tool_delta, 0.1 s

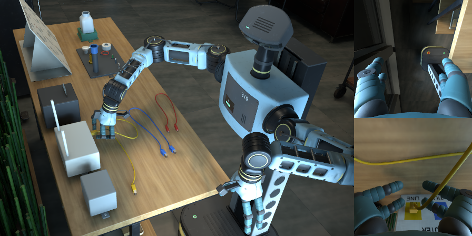R -237 1009 1079, -31 94 -15, 43 0 -90, 30, tips 19 -24 109, 19 23 109, -19 23 109, -19 -23 109. L 232 823 623, 0 100 0, -43 0 90, 112, tips 19 66 131, 19 -66 131, -19 -66 131, -19 66 131. Base. Camera 1863, 4 64 77, 100 -7 0

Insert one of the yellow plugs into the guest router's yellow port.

R503500495500500500499t500500500i500500500m500500500r500500500 L500500500500500500500
